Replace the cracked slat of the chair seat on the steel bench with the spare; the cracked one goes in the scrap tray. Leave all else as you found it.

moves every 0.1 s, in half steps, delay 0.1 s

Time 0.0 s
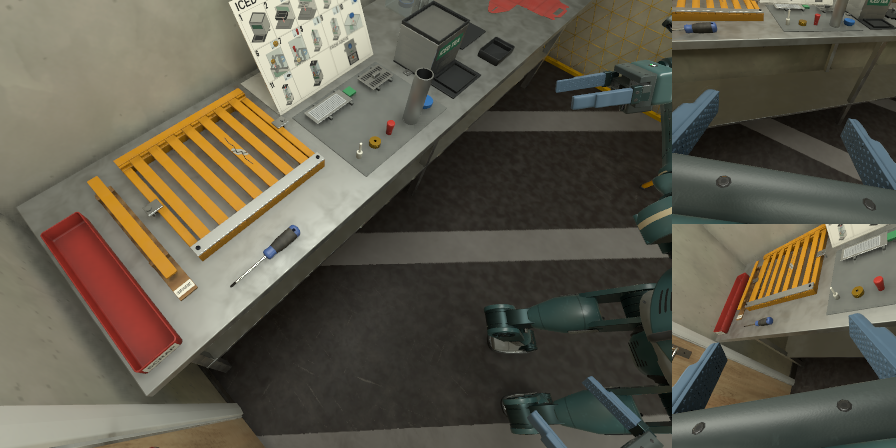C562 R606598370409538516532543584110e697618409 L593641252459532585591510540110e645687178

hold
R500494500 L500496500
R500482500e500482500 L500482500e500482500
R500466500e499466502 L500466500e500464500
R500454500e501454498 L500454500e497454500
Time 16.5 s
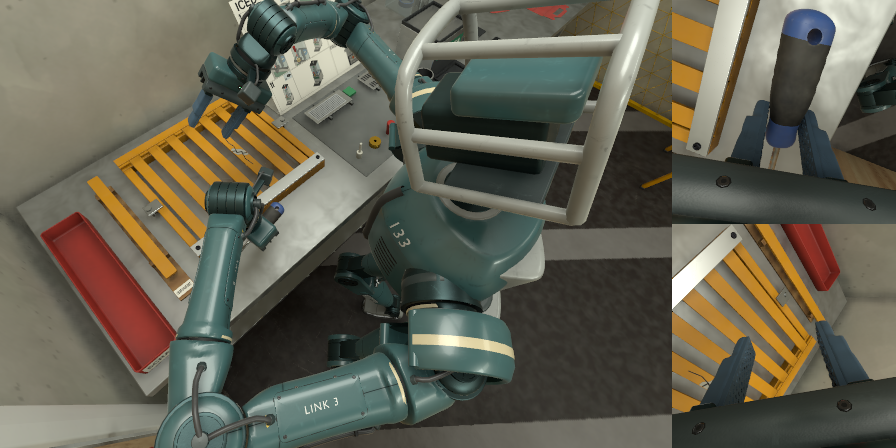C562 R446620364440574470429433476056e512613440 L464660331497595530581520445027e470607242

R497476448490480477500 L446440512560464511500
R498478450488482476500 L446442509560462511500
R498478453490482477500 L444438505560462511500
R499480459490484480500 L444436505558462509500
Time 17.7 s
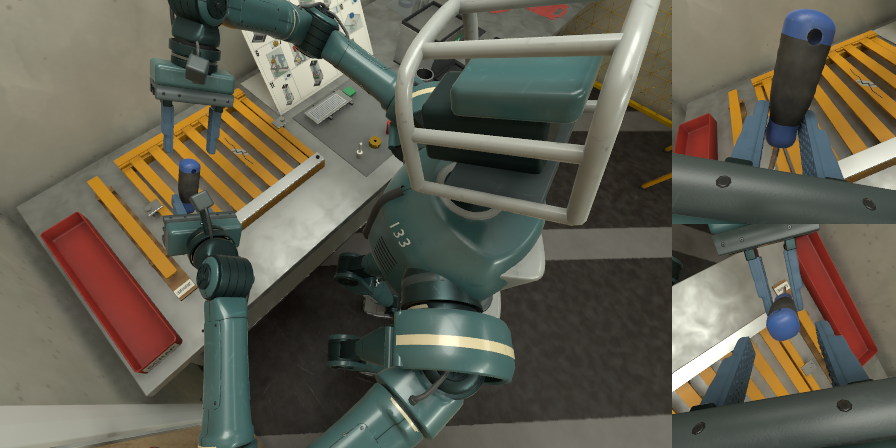C562 R445610344477582448419454464056e495608422 L438631333447531579581546536028e481625217

R496516492e498502499
R491532483e495508496
R488542476e492516494
R489542474e490520493
R491538476e488516489
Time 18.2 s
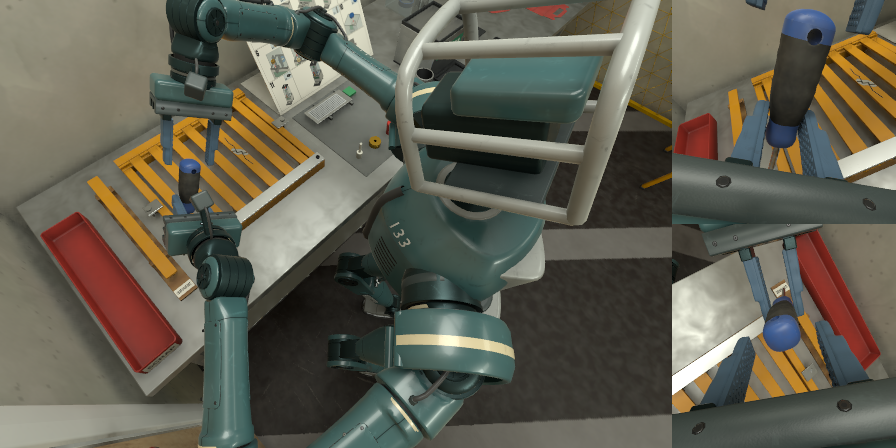C562 R443616340477582448418454465056e494609422 L438631333447531579581546536028e481625217

R491534478e490514490
R492530481e492512491
R494526485e493508492
R496516492
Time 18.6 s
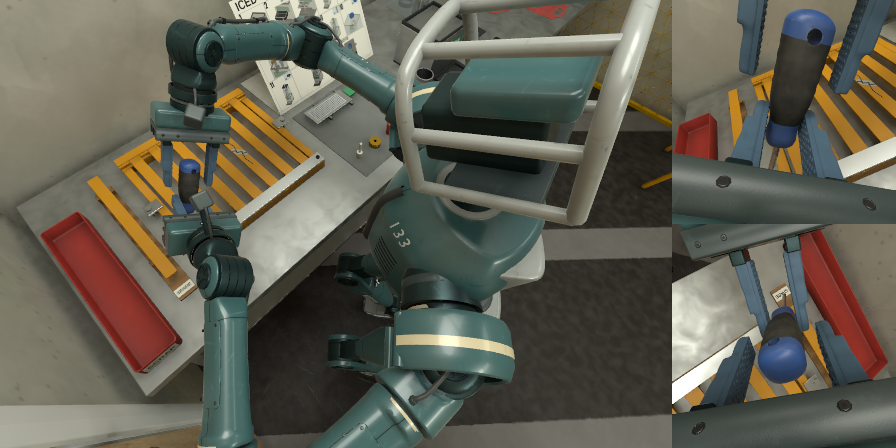C562 R441624336477582448419454465056e492613420 L438631333447532579581546536028e481625217

hold
R500500500
R500500500500500500460
R500500500500500500460
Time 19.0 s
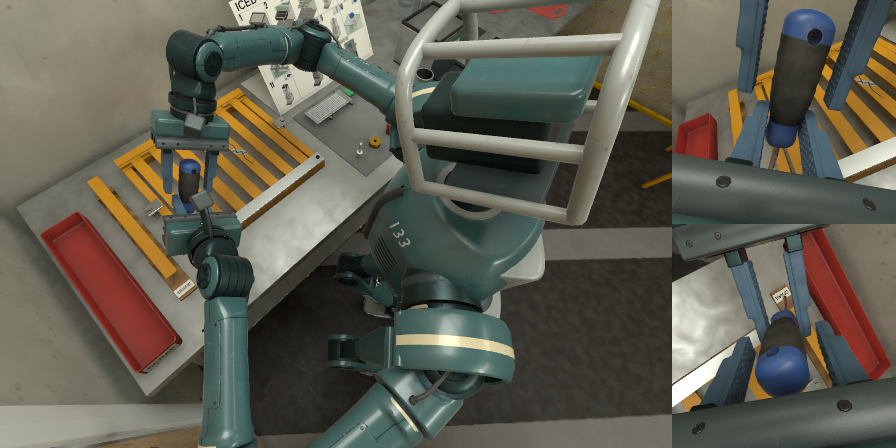C562 R441626334477582448419454464056e492613419 L438631333447532579581546536028e481625217

R500498500500500500460
R500498500500500500460
R500500500500498500464
R500500500
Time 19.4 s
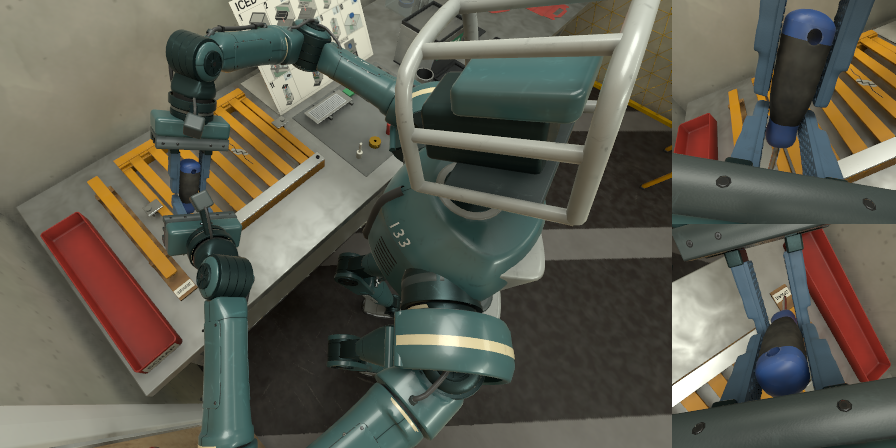C562 R441626334477582448418454464033e492613419 L438631333447531579581546536028e481625217

hold
hold
R500500500500500500500 L502500501500500500529
hold
hold
